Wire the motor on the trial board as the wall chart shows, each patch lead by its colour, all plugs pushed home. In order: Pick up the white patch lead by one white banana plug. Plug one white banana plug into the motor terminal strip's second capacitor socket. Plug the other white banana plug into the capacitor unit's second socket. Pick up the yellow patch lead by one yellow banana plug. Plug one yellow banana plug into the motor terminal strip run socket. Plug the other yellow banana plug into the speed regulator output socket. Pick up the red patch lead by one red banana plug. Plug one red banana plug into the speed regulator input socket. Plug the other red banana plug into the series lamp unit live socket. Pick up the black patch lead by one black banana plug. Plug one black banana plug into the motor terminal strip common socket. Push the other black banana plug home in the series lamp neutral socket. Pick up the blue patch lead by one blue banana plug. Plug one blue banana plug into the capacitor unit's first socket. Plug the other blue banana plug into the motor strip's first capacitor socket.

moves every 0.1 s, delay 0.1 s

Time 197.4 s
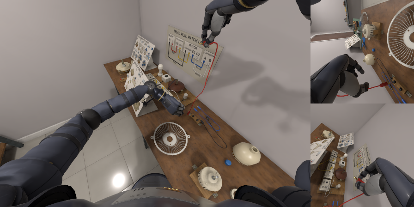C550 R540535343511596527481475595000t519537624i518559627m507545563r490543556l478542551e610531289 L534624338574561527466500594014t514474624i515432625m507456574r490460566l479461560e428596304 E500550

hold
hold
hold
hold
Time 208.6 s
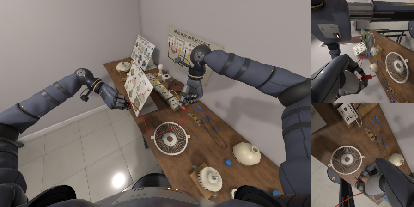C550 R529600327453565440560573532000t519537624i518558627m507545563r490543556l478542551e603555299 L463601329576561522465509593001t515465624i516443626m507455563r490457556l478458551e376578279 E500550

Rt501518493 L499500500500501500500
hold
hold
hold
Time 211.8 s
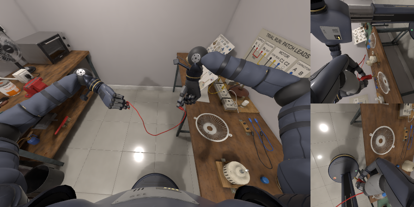C550 R528601328451564441561573529000t518537624i518558627m507545563r490543556l478542551e601556300 L462601329576561521467509594001t515465624i516443626m507455563r490457556l478458551e376578279 E500550

B528500503
B532500503
B536500504
B539500504
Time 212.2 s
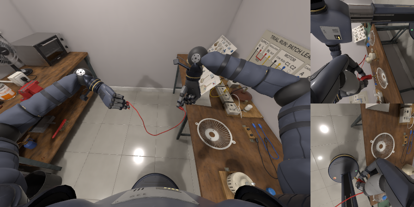C550 R528601328451564441561573529000t518537624i518558627m507545563r490543556l478542551e601556299 L462601329576561521467509594001t515465624i516443626m507455563r490457556l478458551e376578278 E500550

B542500504
B546500504
B550501504
B553501503
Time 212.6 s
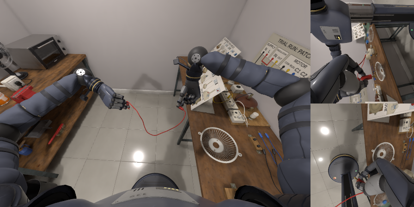C550 R528601328451564441561573529000t518537624i518558627m507545563r490543556l478542551e601556298 L462601329576561521467509594001t515465624i516443626m507455563r490457556l478458551e376578277 E500550

B556501502
B558501501
B561501500
B563500499
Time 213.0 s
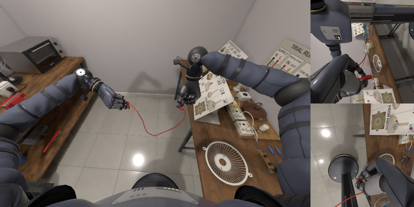C550 R528601328451564441561573529000t518537624i518558627m507545563r490543556l478542551e601556297 L462601329576561521467509594001t515465624i516443626m507455563r490457556l478458551e376578276 E500550

B565500499
B567500500
B569500500
B570500500
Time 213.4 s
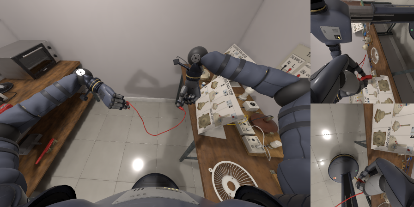C550 R528601328451564441561573529000t518537624i518558627m507545563r490543556l478542551e601556297 L462601329576561521467509594001t515465624i516443626m507455563r490457556l478458551e376578276 E500550

B571500500
B572500500
B573500500
B573500500
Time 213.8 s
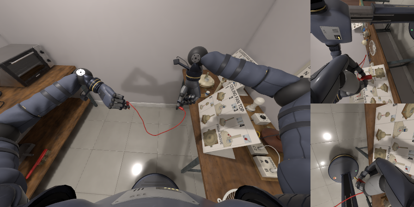C550 R528601328451564441561573529000t518537624i518558627m507545563r490543556l478542551e601556297 L462601329576561521467509594001t515465624i516443626m507455563r490457556l478458551e376578276 E500550

B573500499
B573500499
B572500500
B572500500
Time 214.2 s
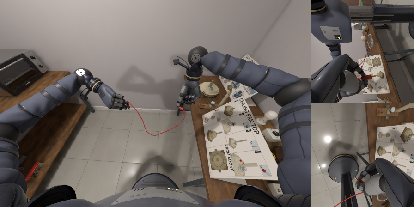C550 R528601327451564441561573529000t518537624i518558627m507545563r490543556l478542551e601556297 L462601329576561521467509594001t515465624i516443626m507455563r490457556l478458551e376578276 E500550

B571500500
B569500500
B568500500
B566500499
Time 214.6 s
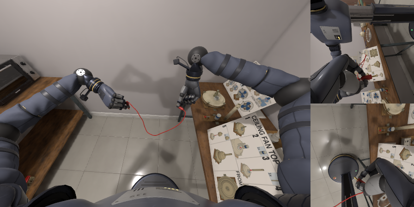C550 R528601327451564441561573529000t518537624i518558627m507545563r490543556l478542551e601556297 L462601329576561521467510594001t515465624i516443626m507455563r490457556l478458551e376578276 E500550

B564500499
B562500500
B560500500
B558500500
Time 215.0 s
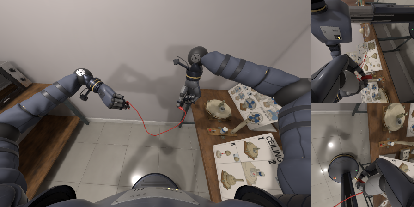C550 R528601327451564441561573529000t518537624i518558627m507545563r490543556l478542551e601556297 L462601329576561521467509594001t515465624i516443626m507455563r490457556l478458551e376578276 E500550

B555500500
B551500500
B548500500
B545500500
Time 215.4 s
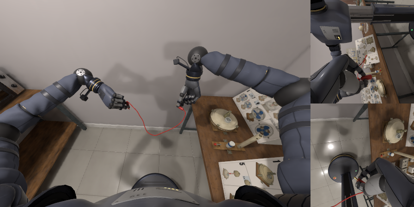C550 R528601327451564441561573529000t518537624i518558627m507545563r490543556l478542551e601556298 L462601329576561521467510594001t515465624i516443626m507455563r490457556l478458551e376578276 E500550

B541500500
B537500500
B534500500
B530500500
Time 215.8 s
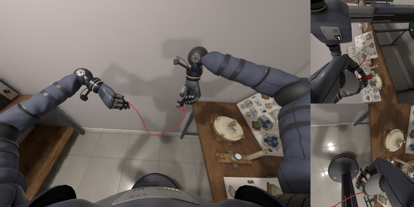C550 R528601327451564441561573529000t518537624i518558627m507545563r490543556l478542551e601556298 L462601329576561521467510594001t515465624i516443626m507455563r490457556l478458551e376578277 E500550

B526500500
B522500500
B518500499
B513500499
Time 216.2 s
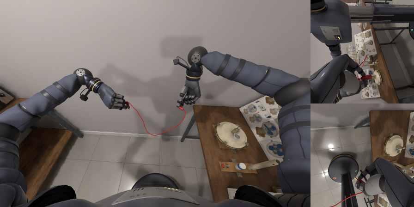C550 R528601327451564441561573529000t518537624i518558627m507545563r490543556l478542551e601556299 L462601329576561521467510594001t515465624i516443626m507455563r490457556l478458551e376578278 E500550

B509500500
B505500500
B501500498
B500500493
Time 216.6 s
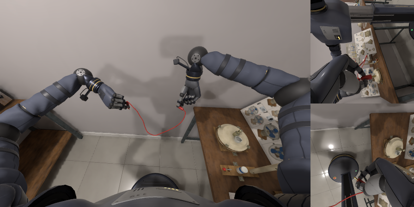C550 R528601327451564441561573529000t518537624i518558627m507545563r490543556l478542551e601556300 L462601329576561521467510594001t515465624i516443626m507455563r490457556l478458551e376578279 E500550

B500500487
L501500500 B500500480
Le499496501 B500500473
R502500500 B500500467
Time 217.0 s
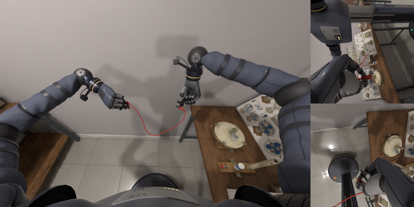C550 R528601328451564441561573529000t518537624i518558627m507545563r490543556l478542551e600556302 L462601329576561521467509594001t515465624i516443626m507455563r490457556l478458551e375578278 E500550

L501499500 B500500462
B500500457
L501500500 B500500451
B500500445
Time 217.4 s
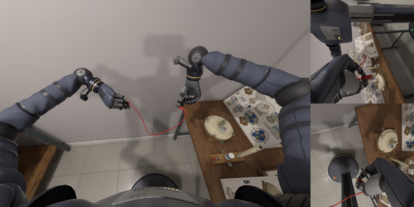C550 R528601327451564441561573529000t518537624i518558627m507545563r490543556l478542551e600555303 L462601329576561521467509594001t515465624i516443626m507455563r490457556l478458551e375577278 E500550

L501500500 B500500440
B500500436
R501500499 B499500433
B499500429
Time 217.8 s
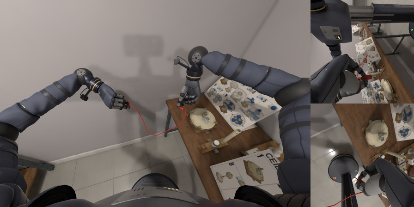C550 R528601327451564441561573529000t518537624i518558627m507545563r490543556l478542551e599555303 L462601329576561521467510594001t515465624i516443626m507455563r490457556l478458551e374577277 E500550

B500500425
B500500422
L501500501 B500500420
B500500419
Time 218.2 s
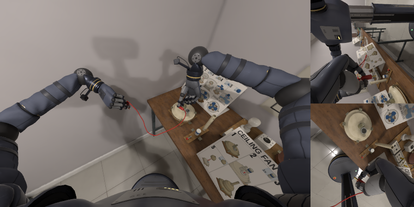C550 R528601327451564441561573529000t518537624i518558627m507545563r490543556l478542551e599556304 L463601329576561521467510594001t515465624i516443626m507455563r490457556l478458551e374577276 E500550

B500500417
B500500416
R501499499 B500500416
B500500416
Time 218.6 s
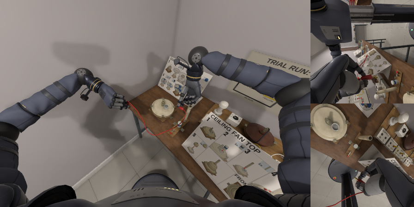C550 R528601327451564441561573529000t518537624i518558627m507545563r490543556l478542551e598556304 L463601329576561521467510594001t515465624i516443626m507455563r490457556l478458551e374577276 E500550

B500500417
B500500418
B500500420
B500500422
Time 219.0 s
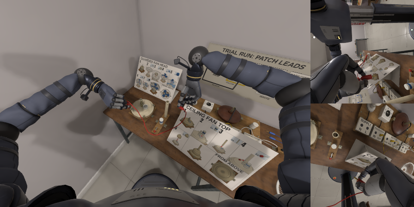C550 R528601327451564441561573529000t518537624i518558627m507545563r490543556l478542551e599555303 L463601329576561521467510594001t515465624i516443626m507455563r490457556l478458551e374577276 E500550

B500500425
B500500428
R499500500 B500500432
B500500437
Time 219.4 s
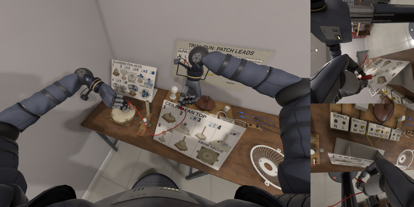C550 R528601327451564441561573529000t518537624i518558627m507545563r490543556l478542551e599555303 L463601329576561521467509594001t515465624i516443626m507455563r490457556l478458551e374577277 E500550

B500500441
B500500446
L499500499 B500500451
B500500457
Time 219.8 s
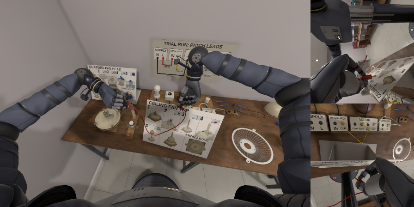C550 R528601327451564441561573529000t518537624i518558627m507545563r490543556l478542551e599556302 L463601329576561521467509594001t515465624i516443626m507455563r490457556l478458551e375577278 E500550

B500500463
B500500469
B500500474
R499500500 B500500481
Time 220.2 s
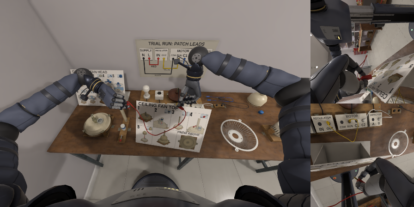C550 R528601327451564441561573529000t518537624i518558627m507545563r490543556l478542551e600556302 L462601329576561521467509594001t515465624i516443626m507455563r490457556l478458551e375577279 E500550

L499499499 B499500488
R498500500 B500500494
B505500498
L499500500 B517500501
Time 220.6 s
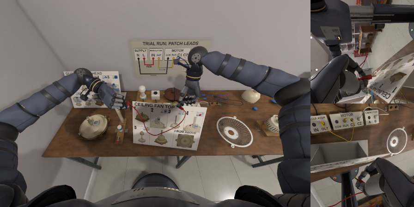C550 R528601328451564441561573529000t518537624i518558627m507545563r490543556l478542551e601556301 L462601329576561521467509594001t515465624i516443626m507455563r490457556l478458551e375577280 E500550

B532500501
B544500501
B551500501
B554500501
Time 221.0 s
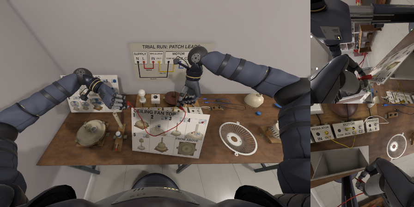C550 R528601328451564441561573529000t518537624i518558627m507545563r490543556l478542551e601556298 L462601329576561521467509594001t515465624i516443626m507455563r490457556l478458551e375577277 E500550

R500499499 B552500501
B544500501
B532500501
B518500500
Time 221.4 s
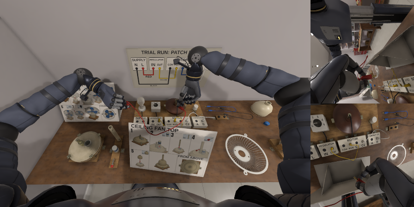C551 R528601327451564441561574529000t518537624i518558627m507545563r490543556l478542551e601555298 L462601328576561520467510594001t515465624i516443626m507455563r490457556l478458551e376577277 E500550

hold
hold
hold
hold
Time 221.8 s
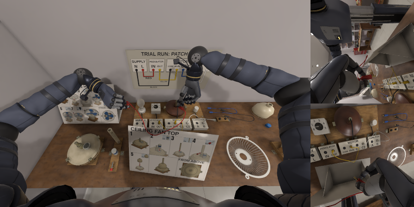C550 R528601328451564441561573529000t518537624i518558627m507545563r490543556l478542551e601556301 L462601329576561521467509594001t515465624i516443626m507455563r490457556l478458551e376577280 E500550

hold
hold
L500500500
hold
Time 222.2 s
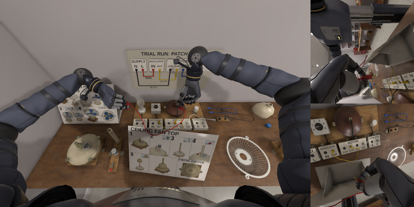C550 R528601327451564441561573529000t518537624i518558627m507545563r490543556l478542551e601555300 L462601329576561521467510594001t515465624i516443626m507455563r490457556l478458551e376577279 E500550

hold
hold
R493499500500501502500 L505507504499499499500
R486498500501502503500 L511515506499498499500
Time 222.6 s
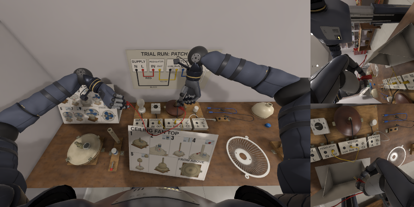C550 R528601328451564441561574529000t518537624i518558627m507545563r490543556l478542551e601556301 L462601329576561521467510594001t515465624i516443626m507455563r490457556l478458551e376577280 E500550

R482498500501502504500 L516522507498497499500
R479497500501502504500 L520526508498497499500
R478497501501503504500 L523531509498496499500
R478497502500503503500 L526535509498495499500e516516509
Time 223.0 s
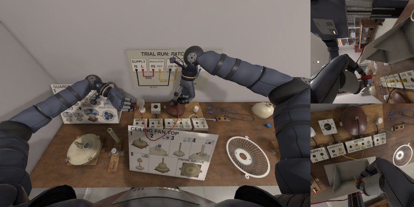C550 R519599328446562444558577528000t518537624i518558627m507545563r490543556l478542551e598556303 L470611333577560522463513592001t515465624i516443626m507455563r490457556l478458551e380582283 E500550

R479497503 L527538509499495500500
R479496504500501500500 L526539509500495501500
R480495504500501499500 L525539508501495502500
R482495503500501498500 L524539507502496502500e518516506
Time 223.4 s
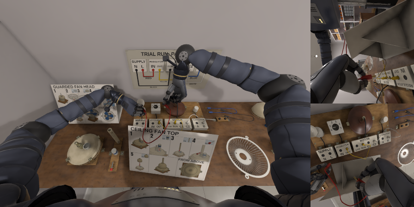C550 R509598329443561445557577527000t518537624i518558627m507545563r490543556l478542551e592556306 L482629337575561527457514589001t515465624i516443626m507455563r490457556l478458551e388591286 E500550

R483495502499501497500 L522540506503496502500e518515505
R485495502499500497500 L519539505504497502500e518516503
R488495502499499498500 L514536503503498502500e516515501
R492496501499499498500 L509532502503498501500e513513500
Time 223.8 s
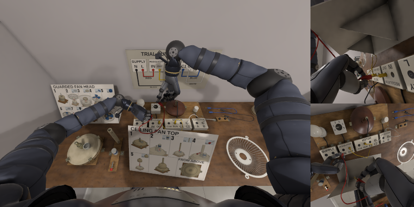C550 R502596330446563444561575525000t518537624i518559627m507545563r490543556l478542551e584554310 L491646339571562533452509587001t515465624i516443626m507455563r490457556l478458551e397598289 E500550

R496497500 L505525501
L502518500
L501509500
R500500500 L500503500500499501500
